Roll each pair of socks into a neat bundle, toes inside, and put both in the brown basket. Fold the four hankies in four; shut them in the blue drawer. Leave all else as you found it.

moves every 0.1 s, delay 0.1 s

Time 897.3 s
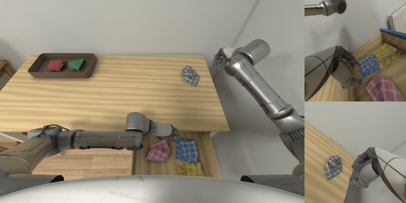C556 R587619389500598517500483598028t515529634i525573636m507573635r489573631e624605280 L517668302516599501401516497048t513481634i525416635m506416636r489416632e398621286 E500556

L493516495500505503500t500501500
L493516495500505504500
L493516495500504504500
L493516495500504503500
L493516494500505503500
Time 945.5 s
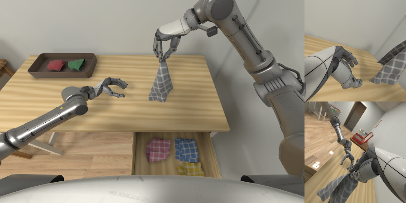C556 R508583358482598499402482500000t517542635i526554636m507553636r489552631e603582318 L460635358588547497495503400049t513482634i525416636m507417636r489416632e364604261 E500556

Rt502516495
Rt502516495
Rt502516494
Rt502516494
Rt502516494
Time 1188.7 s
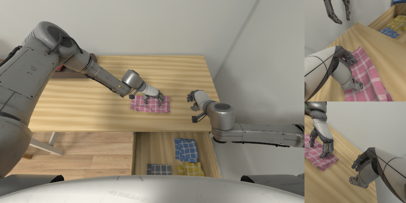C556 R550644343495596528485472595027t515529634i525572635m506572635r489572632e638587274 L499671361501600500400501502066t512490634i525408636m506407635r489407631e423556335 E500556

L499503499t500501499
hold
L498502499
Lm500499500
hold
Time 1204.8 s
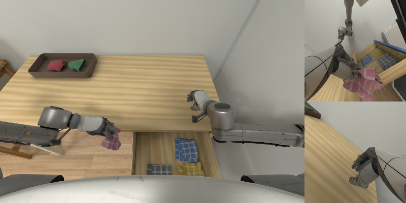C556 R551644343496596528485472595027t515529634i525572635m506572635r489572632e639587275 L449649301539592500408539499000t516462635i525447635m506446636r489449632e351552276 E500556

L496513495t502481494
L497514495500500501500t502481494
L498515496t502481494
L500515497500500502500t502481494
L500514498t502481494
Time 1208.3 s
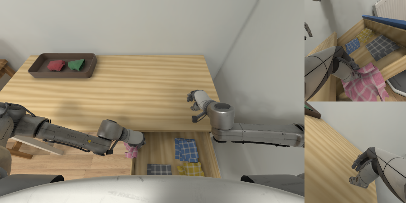C556 R551644343496596528485472595027t515529634i525572635m506572635r489572632e639587275 L481685299500600499400500499000t516462635i525448635m506446636r489449632e378596296 E500556

L508502499t502481494
Lt502481494
Lt502481494
Lt502481494
Lt502481494
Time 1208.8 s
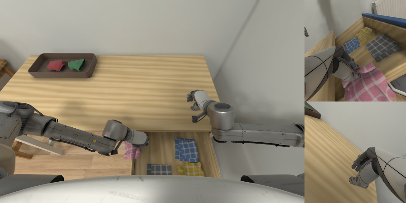C556 R551644343495596528485472595027t515529634i525572635m506572635r489572632e639587275 L483685298498600499400498499000t516462635i525447635m506446636r489449632e380597297 E500556

Lt502481494
L500500500t502481494
L505502499501500501500t502481494
L511504499501500502500t502481493
L514506499500500502500t502481493
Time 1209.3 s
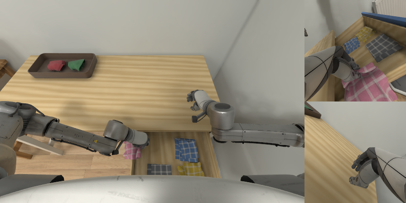C556 R551644343496596528485472595027t515529634i525572635m506572635r489572632e639587275 L485686299497600500400497499000t516462635i525448635m506446636r489449632e382599298 E500556

L514507499500500503500t502481494
L512506499t502481494
L509504499500500502500t502481494
L504502499t502481494
L501500499t502481494
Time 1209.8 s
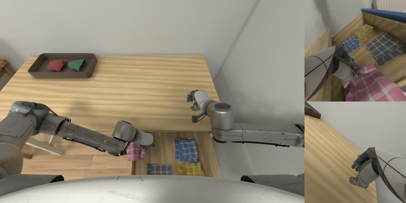C556 R551644343495596528485472595027t515529634i525572635m506572635r489572632e638587275 L490689298493600499400493499000t516462635i525448635m506446635r489449632e389602300 E500556

Lt502481494
Lt502481494
Lt502481494
Lt502481494
Lt502481494
Lt502481494
Lt502481494
Lt502481493
L501501499t502481493
L503502499t502481494
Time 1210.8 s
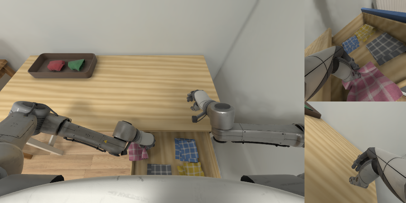C556 R551644343495596528485472595027t515529634i525572635m506572635r489572632e638587275 L491689298493600500400493499000t516462635i525448635m506446635r489449632e389603300 E500556

L506503500500500501500t502481494
L508505500500500502500t502481494
L509506499501501502500t502481494
L509506499t502481494
L509505499500500502500t502481494
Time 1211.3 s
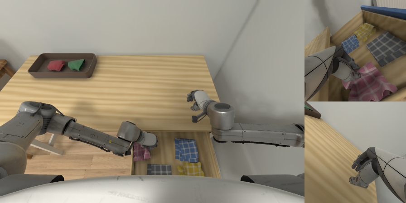C556 R551644343495596528485472595027t515529634i525572635m506572635r489572632e638587275 L494692299490600500400490500000t516462635i525448635m506446635r489449632e394606302 E500556

L509505499t502481494
L509505499500500501500t502481494
L509505499501500502500t502481494
L509505499t502481494
L509505499500500501500t502481494
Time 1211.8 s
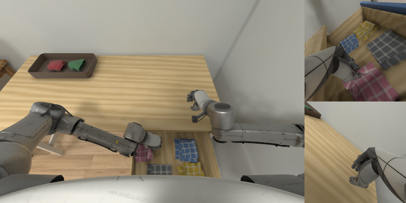C556 R551644343495596528485472595027t515529634i525572635m506572635r489572632e638587275 L500696299487599500401487500000t516462635i525448635m506446636r489449632e401609303 E500556

L509505499500500501500t502481493
L509505499500500502500t502481493
L509505499t502481494
L510504499500500501500t502481494
L510504500501500501500t502481494
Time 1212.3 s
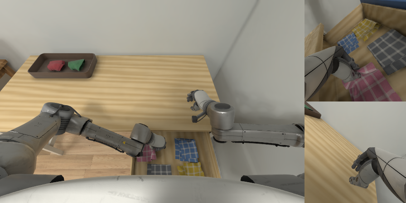C556 R551644343495596528485472595027t515529634i525572635m506572635r489572632e638587275 L505699299484599500401484500000t516462635i525448635m506446635r489449632e408612304 E500556

L510504500501500501500t502481494e514501505
L509504499500500502500t502481494e514500506
L509503499t502481494
L510503499500500501500t502481494
R499499499 L510503499t502481494
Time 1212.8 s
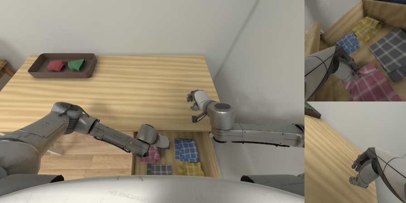C556 R550644343495596528485472595027t515529634i525572635m506572635r489572632e638587275 L510701299481598500402481500000t516462635i525448635m506446635r489449632e415613306 E500556

L510503499t502481494
L510503499t502481494
L509503500500500501500t502481494
L510502499t502481493
L508501499t502481493
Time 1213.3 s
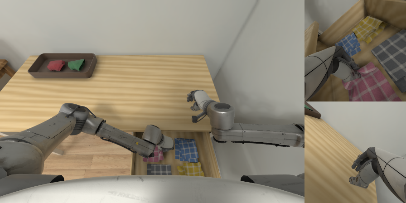C556 R551644343495596528485472595027t515529634i525572635m506572635r489572632e638587275 L516703299480598500402480500000t516462635i525448635m506446635r489449632e421615306 E500556

L506501499t502481494
Lt502481494
Lt502481494
L500499499t502481494
L500499499t502481494
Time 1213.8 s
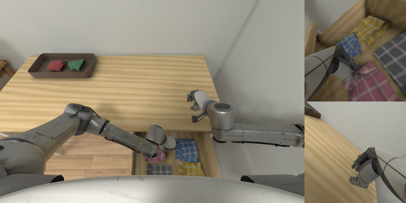C556 R550644343495596528485472595027t515529634i525572635m506572635r489572632e638587275 L518704299480598500402480500000t516462635i525448635m506446635r489449632e423615306 E500556

Lt502481494
Lt502481494
Lt502481494
L500500500501500499500t502481494
L501501500501500497500t502481494
L502502500500500496500t502481494
L502502500500500496500t502481493
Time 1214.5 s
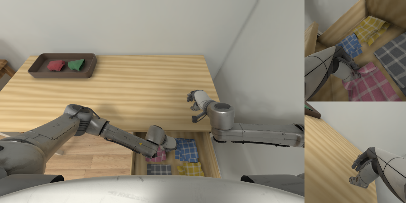C556 R550644343495596528485472595027t515529634i525572635m506572635r489572632e638587275 L519704299482598500402482500000t516462635i525448635m506446635r489449632e422616305 E500556

L501501499500500497500t502481493
Lt502481494
L499500499t502481494
Lt502481494
Lt502481494
Lt502481494
L500499499500500499500t502482494i498508497m500504498r500499500
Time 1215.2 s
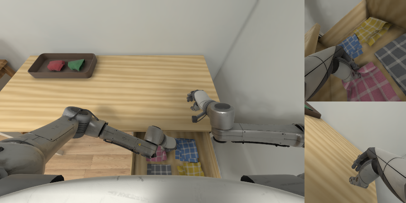C556 R550644343495596528485472595027t515529634i525572635m506572635r489572632e638587275 L520705299486599500401486500000t516462635i525448635m506446635r489449632e421617304 E500556

L501499499500500497500t501491496i499499499m501496499r500492501
L501499500500500495500t499503498i500486501m501486500r500480502
L501499500500500494500t499509499i500482501m500486500r500481500
L502498499500500494500t498512500i500480500m500485500r500486499
L501498499500500494500t499508501i500489499m500492500
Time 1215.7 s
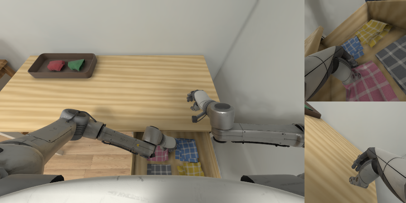C556 R550644343495596528485472595027t515529634i525572635m506572635r489572632e638587275 L521705299494600500400494500021t515469634i525431636m506431635r489429632e419619301 E500556

L501499499501500494500m500496500
L501499499500500494500i500500499
L502499499500500494500
L502499500500500494500
L501499499500500495500
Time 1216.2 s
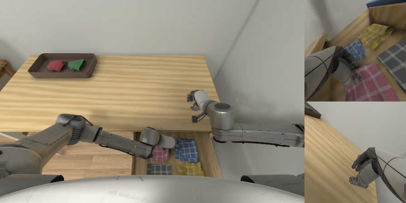C556 R550644343495596528485472595027t515529634i525572635m506572635r489572632e638587275 L523704299505600500400505500028t515472634i525427635m506427635r489426632e415621297 E500556

L500499499
hold
hold
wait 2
L499493499500500499500
L499487499
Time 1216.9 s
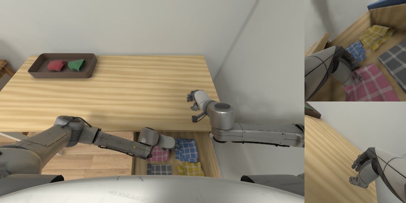C556 R551644343495596528485472595027t515529634i525572635m506572635r489572632e638587275 L523704299507600500400507500028t515472634i525427635m506427635r489426632e414621296 E500556

L498480499500500498500
L497475498500500497500
L494474498500500497500
L492474497500500497500
L488475497500499496500
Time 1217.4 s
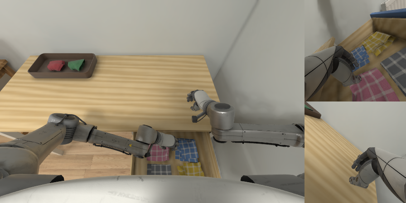C556 R550644343495596528485472595027t515529634i525572635m506572635r489572632e638587275 L522692299512599500401512500028t515472634i525427635m506427635r489426632e407617298 E500556

L486477496500499496500
L483479496500499496500
L481480496500499496500
L479482495500499496500
L479483495500499496500e475487494
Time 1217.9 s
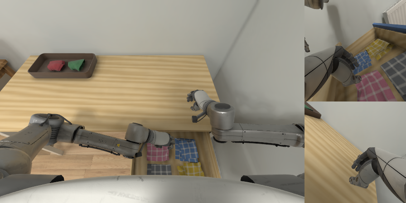C556 R551644343495596528485472595027t515529634i525572635m506572635r489572632e638587275 L514680297519598501402519498028t515472634i525427635m506427635r489426632e394613293 E500556

L478485494500499496500e475487492
L477486494500499496500e474489487
L475488493500498496500
L475489492501497496500
L475491491501497497500
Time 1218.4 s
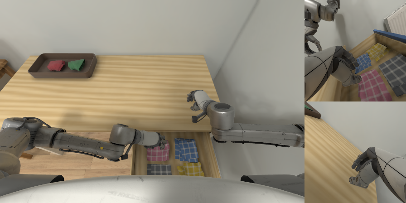C556 R551644343495596528485472595027t515529634i525572635m506572635r489572632e638587275 L502672294526596502404526495028t515472634i525427635m506427635r489426632e379608284 E500556

L476491491500497497500
L476492490500497497500
L475492490500497496500
L475493489501497496500
L475494489501497497500
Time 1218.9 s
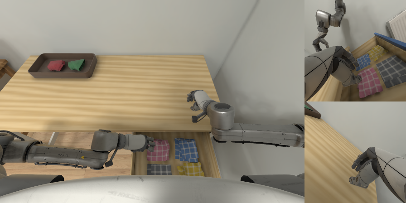C556 R551644344495596528485472595027t515529634i525572635m506572635r489572632e639587275 L489668289533594504406533489028t515472634i525427635m506427635r489426632e366603268 E500556

L476495488500497497500
L476495489500497497500
L475496488500497497500
L475497488501497497500
L476498488501498497500
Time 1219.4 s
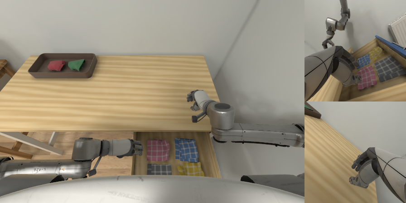C556 R551644344495596528485472595027t515529634i525572635m506572635r489572632e639587275 L475665283538592507409538484028t515472634i525427635m506427635r489426632e356595251 E500556

L477499488500498497500
L481500490500498498500
L486500492500498499500
L493500496
hold
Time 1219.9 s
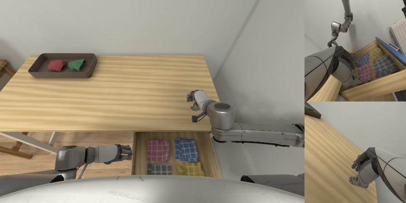C556 R551644344495596528485472595027t515529634i525572635m506572635r489572632e639587275 L465664279541591509411542481028t515472634i525427635m506427635r489426632e352590241 E500556

hold
hold
hold
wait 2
L501500499
hold
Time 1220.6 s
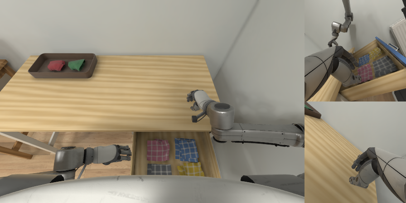C556 R551644344496596528485472595027t515529634i525572635m506572635r489572632e639587275 L465665279541591509411542481028t515472634i525427635m506427635r489426632e352590241 E500556

hold
hold
L496499495501499499500
L492498490501498499500
L487497483501497498500
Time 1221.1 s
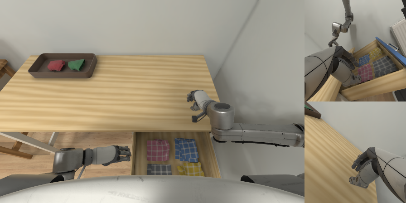C556 R551644344495596528485472595027t515529634i525572635m506572635r489572632e639587275 L464664277542590510412543480028t515472634i525427635m506427635r489426632e352589236 E500556

L484497479501496497500
L483498477501495497500
L484499476501494497500
L486500475501494497500
L489500474501495497500
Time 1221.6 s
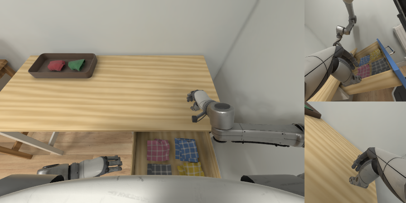C556 R551644344495596528485472595027t515529634i525572635m506572635r489572632e639587276 L455663265546588515417548472028t515472634i525427635m506427635r489426632e352583214 E500556

L493500473502494497500
L496500471502494497500
L498502470502493496500
L500504471502493496500
L501505472503493496500
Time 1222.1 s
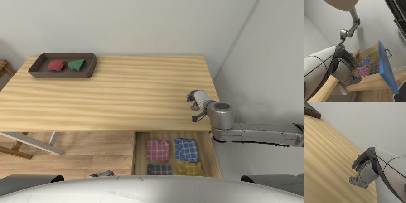C555 R551644344495596528485472595027t515529634i525572635m506572635r489572632e639587276 L453664251550583524424555465028t515472634i525427635m506427635r489426632e359579190 E500556

L501507472503493496500
L502509472502493496500
L502510472502493495500
L502511474503492495500
L503513476503492495500
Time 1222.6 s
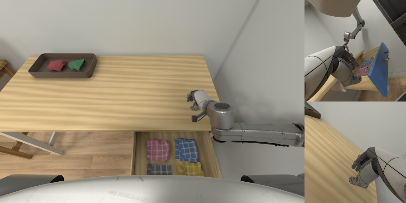C555 R551644344495596528485472595027t515529634i525572635m506572635r489572632e639587276 L454669236552577536435564458028t515472634i525427635m506427635r489426632e371579173 E500556

L506516479503493495500
L509519482503493496500
L513521485502494497500
L516521488502495497500
L517520490502495497500
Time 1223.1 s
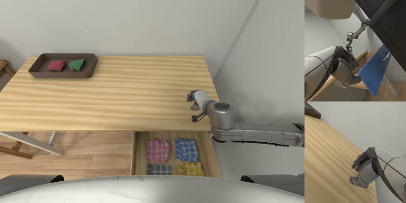C555 R551644344495596528485472595027t515529634i525572635m506572635r489572632e638587276 L460679228553571547446571454028t515472634i525427635m506427635r489426632e385588165 E500556

L517520492502495497500
L517521494502496498500
L518521497502497498500
L518520499
L518520500
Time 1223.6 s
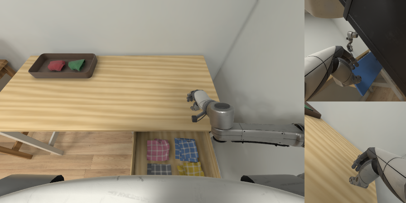C555 R551644344495596528485472595027t515529634i525572635m506572635r489572632e638587276 L468689226553566553453575453028t515472634i525427635m506427635r489426632e395598164 E500556

L518520500
L518519500
L516515500
L511510500
L505505500
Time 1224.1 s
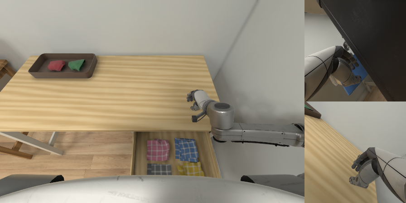C555 R551644344495596528485472595027t515529634i525572635m506572635r489572632e638587276 L478699226553566553453575453028t515472634i525427635m506427635r489426632e405609167 E500556

hold
hold
hold
L500499500500499500500
L500500500
L500501501
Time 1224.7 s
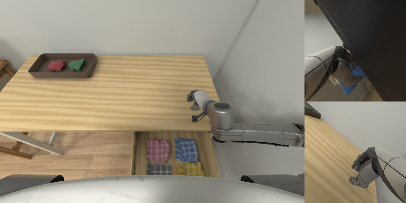C555 R551644344495596528485472595027t515529634i525572635m506572635r489572632e638587276 L478699226552567553453574453028t515472634i525427635m506427635r489426632e406609167 E500556

L501501502
L502501503
L502501504
L502501505
L502501505
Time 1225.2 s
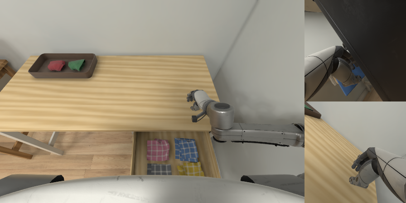C555 R551644344495596528485472595027t515529634i525572635m506572635r489572632e638587276 L480700228552567553453574453028t515472634i525427635m506427635r489426632e407610168 E500556

L501501505
L501500505
L500500506499500500500
L499500506
L499500505
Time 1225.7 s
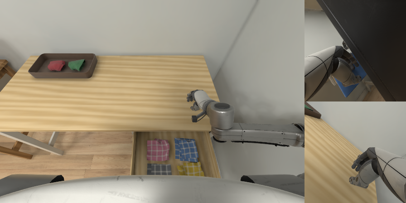C555 R551644344495596528485472595027t515529634i525572635m506572635r489572632e638587276 L480700231552567553453574452028t515472634i525427635m506427635r490427631e407611169 E500556

L499500507r499500500
L499500508
L499500508
L499500507r498499500
L499500507
